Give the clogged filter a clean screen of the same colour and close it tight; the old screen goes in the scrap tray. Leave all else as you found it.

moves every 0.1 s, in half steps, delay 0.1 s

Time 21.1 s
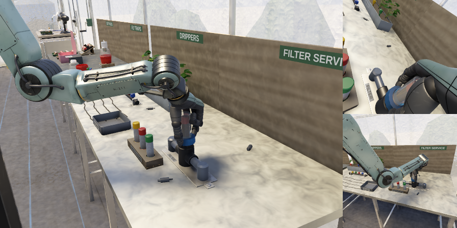C520 R505595463501600499535500594050t519521649i531590650m508590650r486552568e416537443

R502500498500420502500
R502498498500420502500
R502498498500424502500
R502500500500428502500
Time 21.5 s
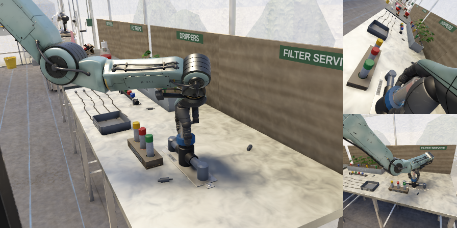C520 R505595462501600500475500597050t519521649i531590650m508591650r486552568e434525442

R502498500498436502500t500522496
R500498500498446502500
R500498500500462502500
hold
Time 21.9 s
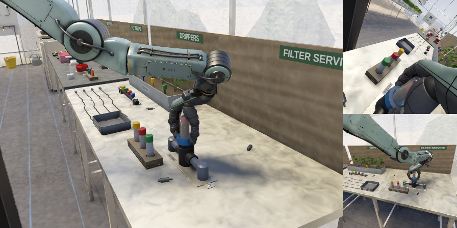C520 R505595462500600501435500576050t519521649i531590650m508591650r486552568e447512445

hold
hold
R500500500498496500500t501516498i499491499m500491498
R502500500500494500500t500506499i500497499m500497499
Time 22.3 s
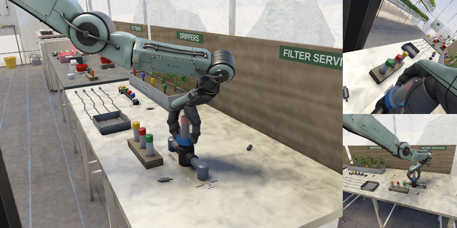C520 R505595462500600500432500574050t519521649i531590650m508591650r486552568e448511446

R502500500500496500500t501500500i500501500m500501500
R502500498500502500500t499500500
R500500500500516500500t499499500i500501500
R500500500500532500500m500501500
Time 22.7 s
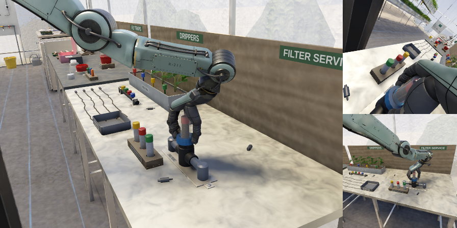C520 R505595462500600500432500574054t519519649i532592650m508593650r486552568e447512445

R500500500500550500500t500497500i500502500m500503500
R500500500500564500500t501495500i499506500m500506500r500499503
R498500498500572500500t501496500i499506500m500504500r500499506
R498500500500576500500t501498500i499503500r500499506
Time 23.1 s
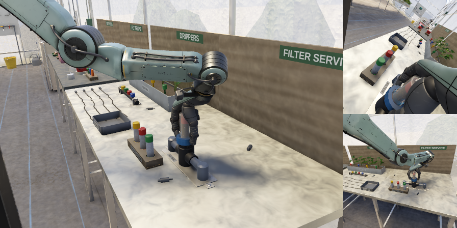C520 R505595462500600500467500595062t519515649i531596650m508597650r486551569e433526442

R498502500502580498500r500499506
R498502500502582498500i500499500r500498505
R498502500500584500500t500501500r500498505
R500500500500582500500
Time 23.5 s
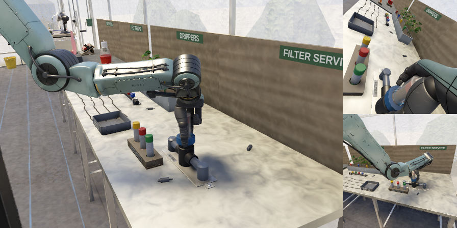C520 R505595462500600500528500596064t519514649i531598650m508598650r486549577e414538443

R500502500500578498500
R500502500500572498500
R498502502500568498500
R500500500500564500500
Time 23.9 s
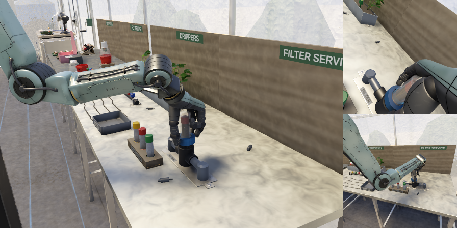C520 R505595462500600501576500565063t520515649i531598650m508598650r486548580e398545446

R500500500498560500500
R500502500498556498500
R500502502498556498500
R500502502500556500500
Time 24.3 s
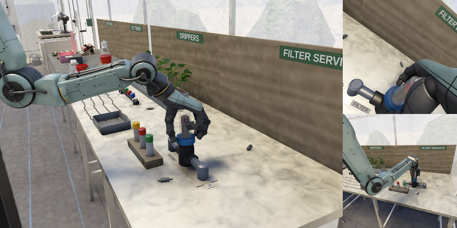C520 R505595462500600501597500524063t520515649i531597650m508598650r486548580e391547449

R498502500500556500500
R500500500498556500500
R500500502498556500500
R500500502500556500500
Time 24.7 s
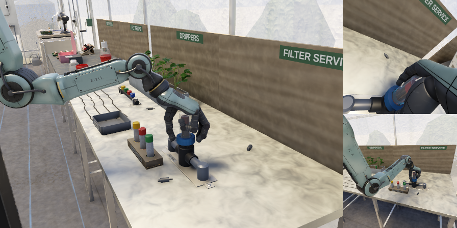C520 R505595462500600500598500481063t520515649i531597650m508598650r486548580e390547452

R500500500500560500500
R500500500500562500500
R500502502500564502500
R502502502498570502500
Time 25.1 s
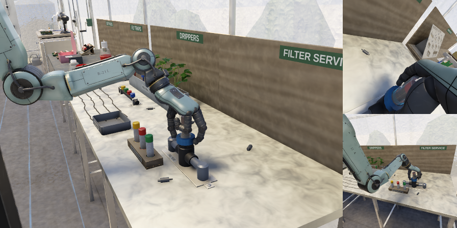C520 R505595462501600501575500434063t520515649i531597650m508598650r486548580e396545456

R502500502498574502500
R500500502500578502500
R500500500500582502500
R500500500500584502500
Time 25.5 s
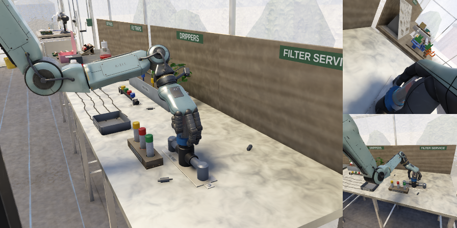C520 R505595462501600500524500403063t520515649i531597650m508598650r486548580e411539463

R500500500500578502500
R500498500500564504500
R500498500500546504500
R500498500500524502500
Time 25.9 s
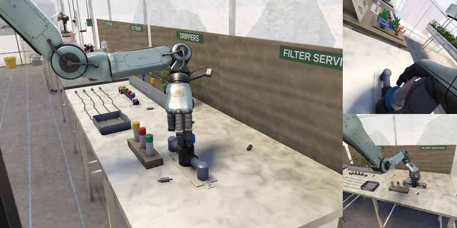C520 R505595462501600500479500402063t520515649i531597650m508598650r486548580e426529467

hold
hold
R498500500502500502500t500502500i500498500m500497500
Rt500505500i500495500m500494500
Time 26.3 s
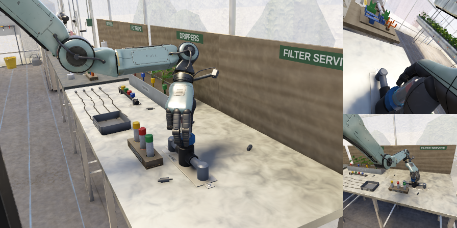C520 R505595462500600500473500404063t520515649i531597650m508598650r486548580e428528467

Ri500495500
Rt500504500i500495500m500494500
Rt500499500i500494500m500495500
R500500500500496500500t501513498i499494499m500493498r500500499
